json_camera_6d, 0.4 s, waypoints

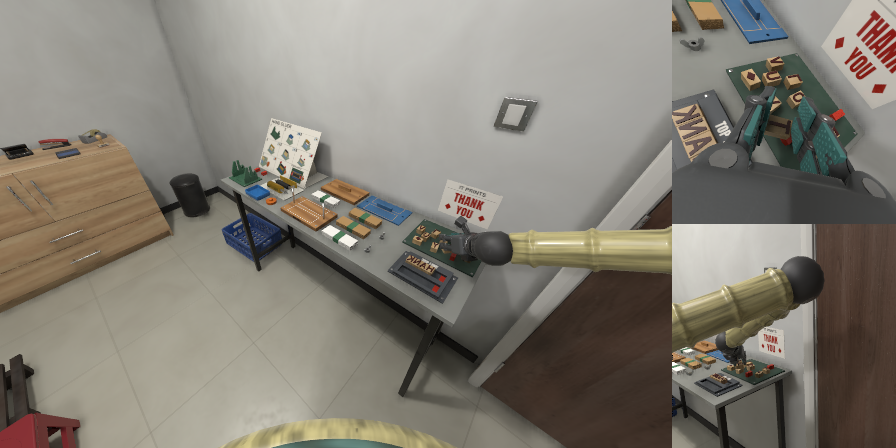R 390 58 824, -1 0 100, 99 -11 0, 32. Base. Camera 640, 0 -79 -61
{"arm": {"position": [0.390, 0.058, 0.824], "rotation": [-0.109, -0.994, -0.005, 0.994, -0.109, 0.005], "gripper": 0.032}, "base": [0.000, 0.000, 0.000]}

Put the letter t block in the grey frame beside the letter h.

{"arm": {"position": [0.364, 0.086, 0.792], "rotation": [-0.376, -0.922, -0.093, 0.865, -0.385, 0.320], "gripper": 0.023}, "base": [0.000, 0.000, 0.000]}
